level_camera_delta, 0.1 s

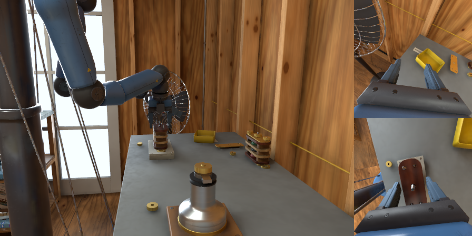R -73 249 1094, -3 97 26, 99 0 12, 66. L -5 238 1297, 75 54 37, 47 -6 -88, 62. Base. Camera 1227, 0 20 98, 100 0 0

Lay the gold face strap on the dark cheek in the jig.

R500498500500500500506 L502501499 B500500500
